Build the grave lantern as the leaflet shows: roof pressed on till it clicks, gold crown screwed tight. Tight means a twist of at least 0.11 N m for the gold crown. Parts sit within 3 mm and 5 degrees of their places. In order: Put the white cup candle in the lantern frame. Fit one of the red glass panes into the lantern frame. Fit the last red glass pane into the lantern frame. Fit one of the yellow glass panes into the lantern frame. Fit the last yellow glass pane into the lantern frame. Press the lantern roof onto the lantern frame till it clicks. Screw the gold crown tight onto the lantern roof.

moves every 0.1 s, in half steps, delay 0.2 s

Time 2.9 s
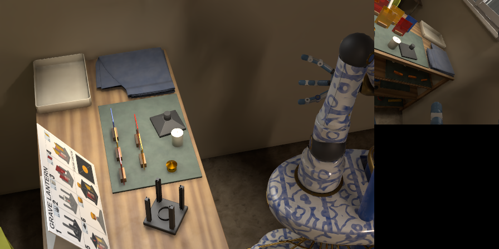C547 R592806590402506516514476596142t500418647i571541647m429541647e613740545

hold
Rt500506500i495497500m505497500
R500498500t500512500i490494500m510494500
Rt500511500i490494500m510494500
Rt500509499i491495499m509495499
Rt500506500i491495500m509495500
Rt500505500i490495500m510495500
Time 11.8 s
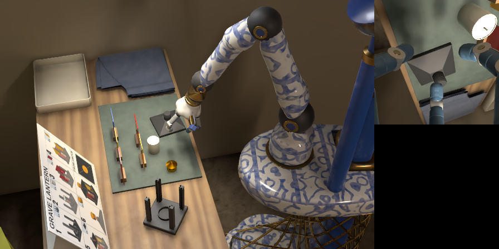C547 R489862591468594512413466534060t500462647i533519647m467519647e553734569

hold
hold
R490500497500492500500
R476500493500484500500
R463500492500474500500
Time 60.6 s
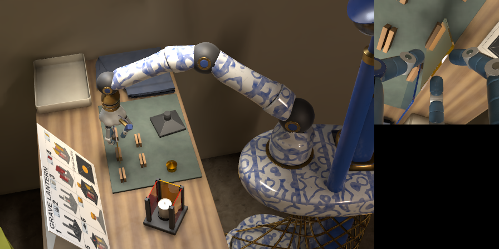C547 R434862576500600499402500478034t500475646i522513646m478513646e512772577

Rt500502500i498499500m502499500
Rt500504500i496498500m504498500
Rt500504500
Rt500504500i496498500m504498500
Rt500504500i496497500m504498500
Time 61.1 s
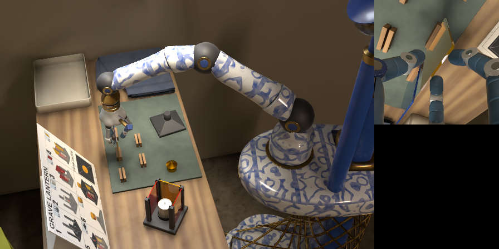C547 R434862576500600499402499478031t500477646i520512646m479512646e512772577

Rt500504500m504498500
Rt500504500i496497500m504498500
Rt500504500i496498500m504498500
Rt500504500i496498500m504498500
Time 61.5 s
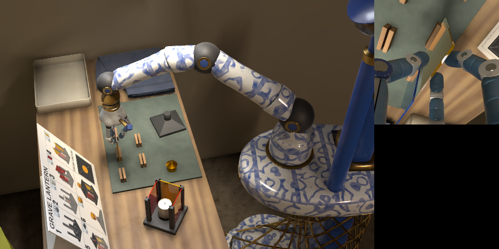C547 R434862576500600499402499478021t500482646i516509646m484509646e512772577

Rt500504500i496498500m504497500
Rt500504500i496498500m504497500
Rt500504500i496497500m504497500
Rt500505500i496497500m504497500
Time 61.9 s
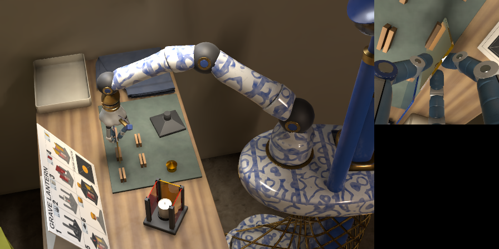C547 R434862576500600499402499478011t500487646i512507647m488507647e512772577

Rt500499500i497498500m505497500
Ri500500499m505497499
Rt500508496i491495495m509495495
R500496500t500522488i476486482m523487481
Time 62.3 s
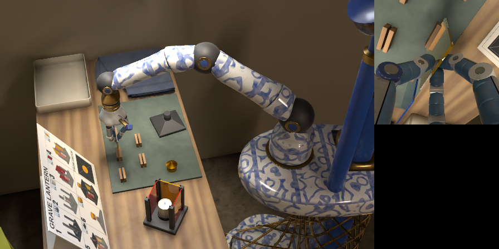C547 R434862576500600499402499478005t500489647i509505648m491505648e512772577

R500476500t500532479i465480467m533480466
R501454498t500532476i464478462m535478461
R506432494502496501500m535479462
R509418485500488500500t500531476i465479463
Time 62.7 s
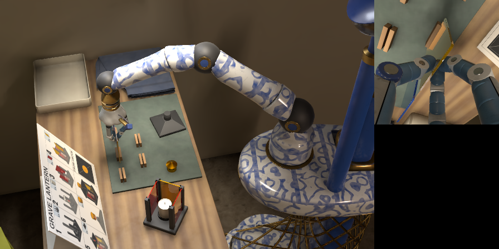C547 R434860576500600499402499478000t500491646i506504645m495504646e513771577

R515406472500480500500
R521402461501474498500t500531477
R527406451499470497500
R533416441499466497500
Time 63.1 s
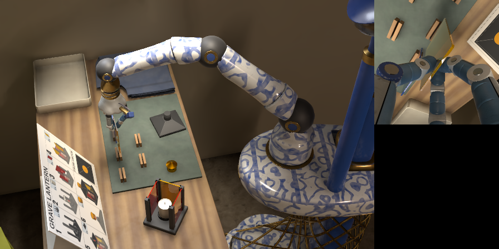C547 R436843573499600499405499470000t500492646i505504645m495504646e517763575

R540438426501466498500
R546460411501466498500e536460479
R551480404499468497500
R553494404499470497500
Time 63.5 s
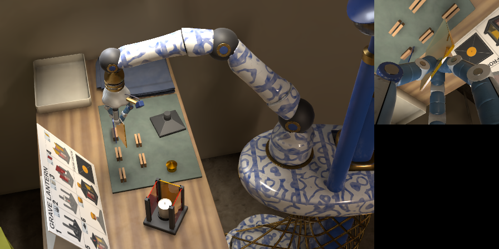C547 R443825560499600499415499448000t500492646i505504645m495504646e525753570

R554500402498470499500
R553500401498470499500
R552500403499470497500
R552500403499470497500
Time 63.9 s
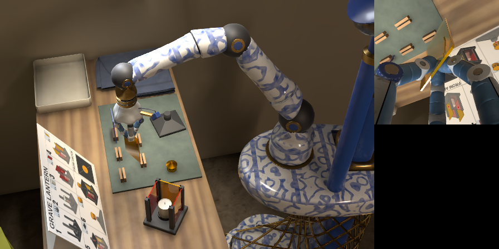C547 R455823539499600499429499429000t500492646i505504645m495504646e532745564

R552500403498470499500
R552500405498470499500
R548500410498472499500
R540502422498476499500
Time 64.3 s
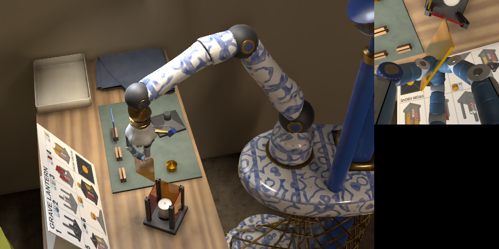C547 R465823520500600499444500417000t500492646i505504645m495504646e536742558

R529512448499484497500
R515518474498492499500
R503514490
R501504498500500500500
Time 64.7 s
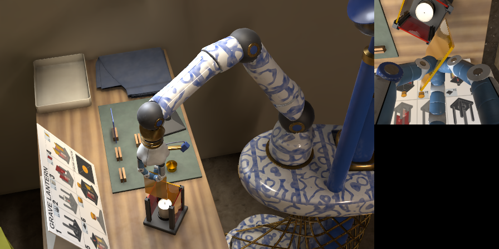C547 R475824502501600499462500407000t500492646i505504645m495504646e537741553

hold
hold
hold
R502504501
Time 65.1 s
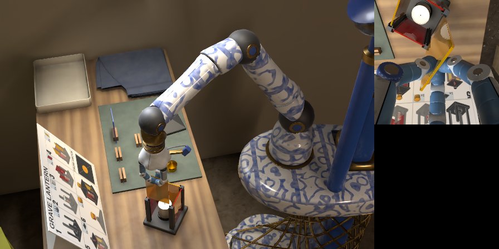C547 R476826501501600499463499407000t500492646i505504645m495504646e536741552

R503508499
R503510499
R502510501
R502510501
R500508500
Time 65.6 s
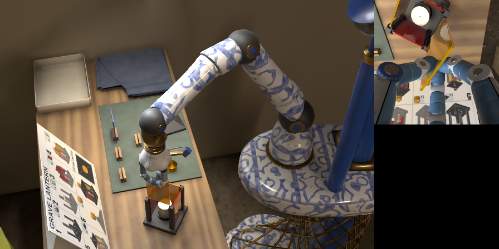C547 R477828500501600499463500407000t500492646i505504645m495504646e536742552

R500508500
R500510500
R502510501
R500508500
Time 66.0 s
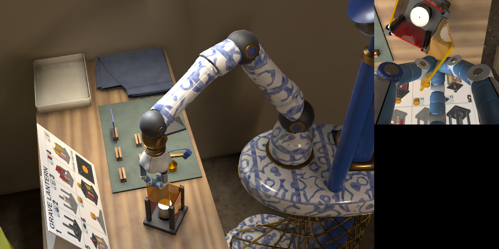C547 R477829500501600499463499407000t500492646i505504645m495504646e536742552

R500504500
hold
hold
R500516500t500529479i467480466m532480466
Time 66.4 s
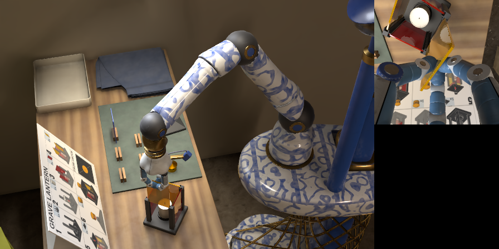C547 R477832500501600499463500407000t500492646i505504645m495504646e535742552

R500538500t500524484i472483475m527483474
R501556498497500501500t500519489i478486482m522486482
R501566498t500516491i481488486m518488485
R502572501t500514493i484489489m516489488e469524500
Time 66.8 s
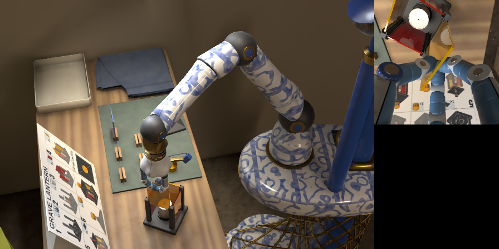C547 R477836500501600499463500407000t500492646i505504645m495504646e534743552

R500570500500500500500t500513493i486490490m514490489
R501560498t500512494i487491491m513491491
R501548498t500511494i488492492m512492492
R501534498i489492492m511493492
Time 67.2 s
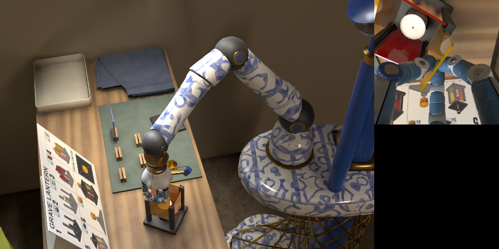C547 R477851500501600498463499407000t500491646i505504646m495504646e528748552

R501522498t500511495i489493493
R501510498t500510495i490493493m510493493
hold
hold
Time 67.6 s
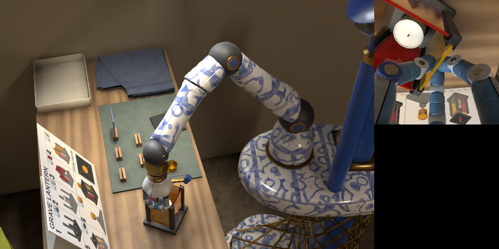C547 R477859500501600499463499407000t500490647i505504646m494504646e525751550

Rt500507496i493495495m507495495
R501498498t500496499i504501499m496501499
R501496498t500484500i517509501m484509501
R501492498t500480500i521511501m480511501
R502472501t500483500
R501450503
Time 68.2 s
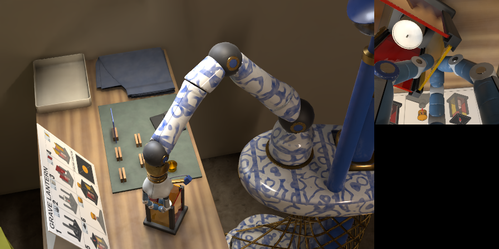C547 R477859500501600498463499407008t500485646i509506645m491506645e525751550

R499422506499506502500t500497500
R500410516498514503500m498501500
R504432551495518504500
R506462587495520504500t500501500
